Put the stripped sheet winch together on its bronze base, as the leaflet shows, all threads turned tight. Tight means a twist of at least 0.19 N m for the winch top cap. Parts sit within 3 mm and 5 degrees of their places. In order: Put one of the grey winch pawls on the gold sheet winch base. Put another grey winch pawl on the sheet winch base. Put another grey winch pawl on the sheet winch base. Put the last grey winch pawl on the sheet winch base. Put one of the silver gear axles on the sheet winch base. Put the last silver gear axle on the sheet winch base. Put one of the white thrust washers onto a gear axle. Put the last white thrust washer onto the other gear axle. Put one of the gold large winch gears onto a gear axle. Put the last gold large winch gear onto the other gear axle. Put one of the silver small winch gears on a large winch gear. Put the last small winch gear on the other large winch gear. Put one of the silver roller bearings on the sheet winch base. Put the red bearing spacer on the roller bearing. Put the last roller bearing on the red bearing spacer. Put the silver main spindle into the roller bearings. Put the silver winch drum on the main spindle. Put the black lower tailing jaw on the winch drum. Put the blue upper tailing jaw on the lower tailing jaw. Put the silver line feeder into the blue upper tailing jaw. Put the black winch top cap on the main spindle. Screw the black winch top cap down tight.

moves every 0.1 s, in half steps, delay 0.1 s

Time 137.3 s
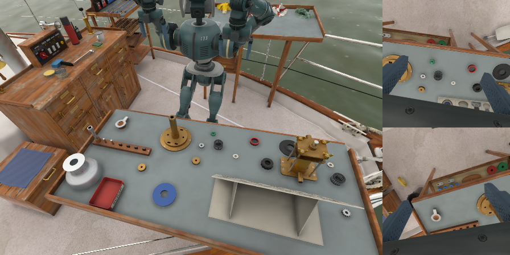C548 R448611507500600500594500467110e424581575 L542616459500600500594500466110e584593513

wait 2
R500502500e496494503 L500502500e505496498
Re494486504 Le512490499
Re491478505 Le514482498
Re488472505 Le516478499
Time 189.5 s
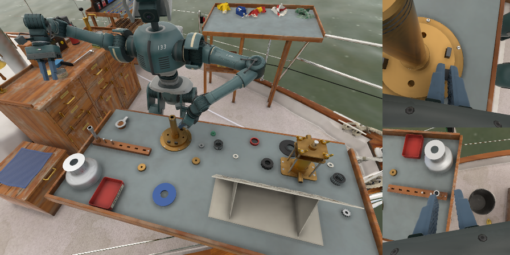C548 R348613425505583444400500491025e321597520 L474696428445583514525500597007e568628453

L500512500
L500510500
L500514500
L500512500
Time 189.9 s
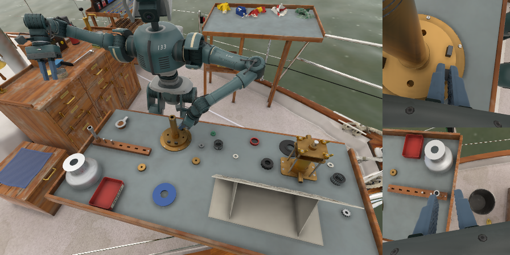C548 R348613425505583444400500491025e321597520 L474699428445583514525500597007e567628453

L500512500
L500512500
L500510500
hold
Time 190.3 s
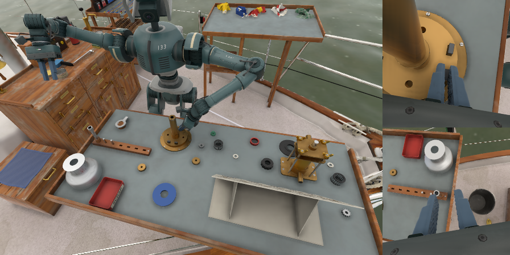C548 R348613425505583444400500491025e321597520 L474701428445583514525500597007e567629452

hold
hold
L500500500
hold
hold
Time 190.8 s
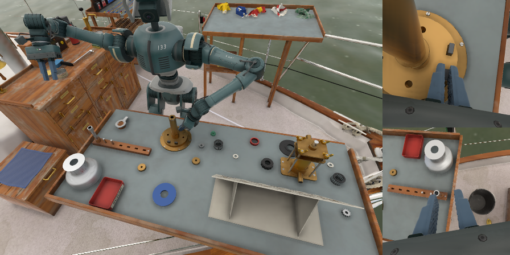C548 R347613425505583444400500491025e321597520 L474701428445583514525500597007e567629452

hold
L500500500500500500510
R503504499 L501498498
R514524494 L504482500
R528550489 L513464502500498500500
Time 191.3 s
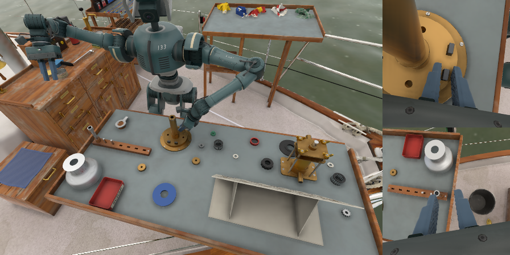C548 R348614424505583444400500491025e321598520 L474701428445583514525500597017e567629452

R541574485 L536454504500494500500
R548588484 L557452506500492500506
R554594482e500506478 L577454507500490500500
R554594480e503502470 L588458508500490500500
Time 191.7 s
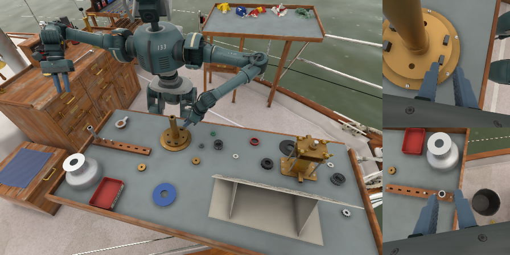C548 R357630421505583444400500491025e320600517 L483691429445583511520500598023e572628462

R553594479e507500463 L591462509503488499500
R553596479 L589464509503488499500
R553594479 L581468507500490500500
R552596481 L570474508500492500500
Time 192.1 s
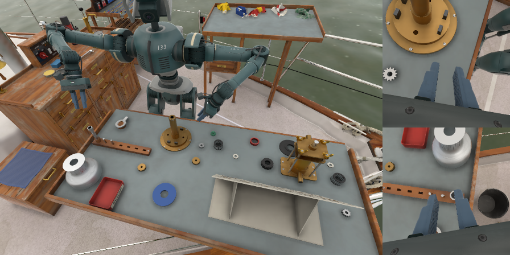C548 R368650417505583444400500491025e321600509 L502683430444583507512500599023e579630483

R550596480 L540484504
R548596479e522512433 L513494500
R548596479e527516428
R546594480e529528427 L500502500
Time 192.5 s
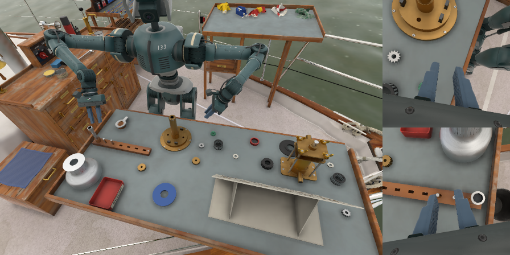C548 R378670412505583444400500491025e325603496 L509680431444583505509500600023e580632492

R540586482e525536436
R534576486e524534447
R518544491e515524470
R505516498
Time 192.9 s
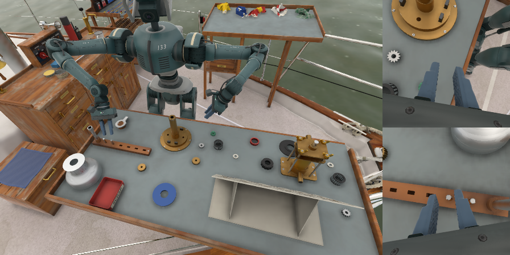C548 R387687408505583445400500491025e330609482 L509681431444583505509500600023e580632492

hold
hold
R498518490
R497538483
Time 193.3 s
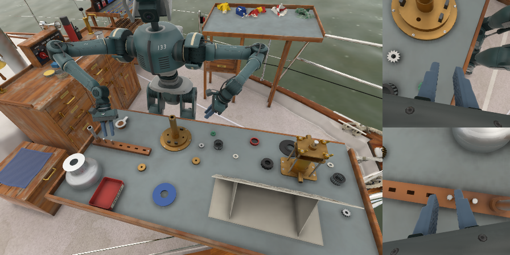C548 R387688408505583444400500491025e331610481 L509680431444583505509500600023e580632492

R495546487
R498538495
R500530500e504514491
R502522501
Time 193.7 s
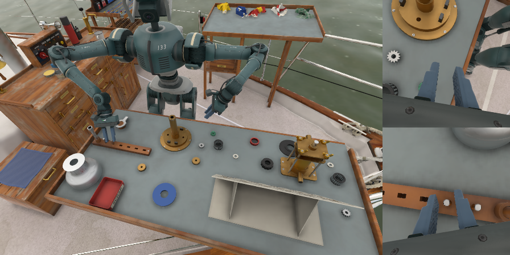C548 R386697406505583444400500491025e331616478 L509680431444583505509500600023e580632492

R500512500
hold
hold
R500500500500500500475
hold
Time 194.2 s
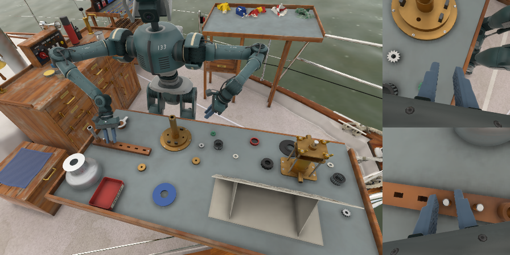C548 R386699406505583444400500491025e332617477 L509680431444583505509500600023e580632492

hold
hold
hold
hold
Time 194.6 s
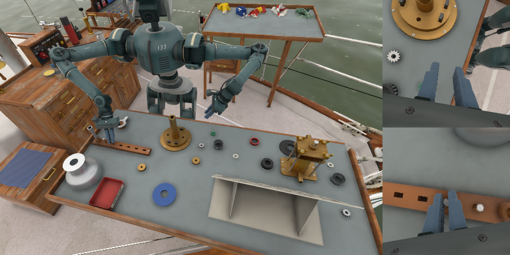C548 R386699406505583444400500491008e332617477 L509680431444583505509500600023e580632492

R500496500
R500478500
R502456501
R519446503500492500500
R539448506500482500500e508460502
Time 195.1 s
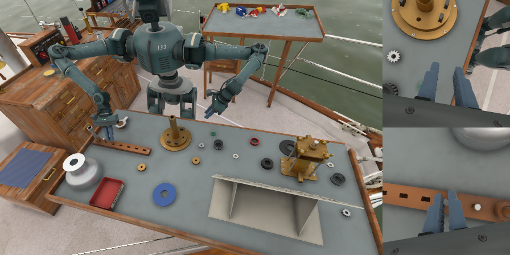C548 R387693406505583444400500491008e332615478 L509680431444583505509500600023e580632492

R561464508500472500500
R574478512500466500500
R582488514500462500500
R582492514500462500500e526488475
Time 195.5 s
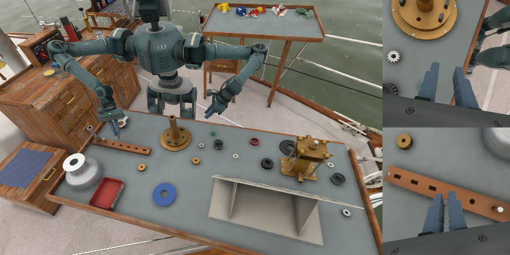C548 R400686408517583447404500470008e334609477 L509681431444583505509500600023e580632492

R582496514500462500500e532488471
R582498514500462500500e535488470
R582500514501460498500e537492469
R580498515501462498500e537492471
